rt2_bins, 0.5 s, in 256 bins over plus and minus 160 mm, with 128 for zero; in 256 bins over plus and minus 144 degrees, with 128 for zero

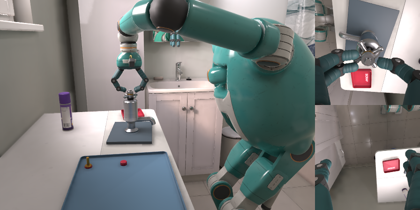R 275 -343 329, 0 0 -100, 0 100 0, 126, tips 0 -75 146, 12 74 147, -12 74 147. L 491 24 167, -1 0 -100, 100 9 -1, 28, tips 0 24 129, 12 -21 131, -12 -22 131. Base. Camera 469 931 374, -8 -96 -28, -100 9 0

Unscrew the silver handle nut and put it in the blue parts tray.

0 128 128 128 128 128 128 0 128 128 128 128 128 128 128 128 128 128 128 128 128 128 75 198 128 128 128 128 128 128 128 128 128 128 128 128
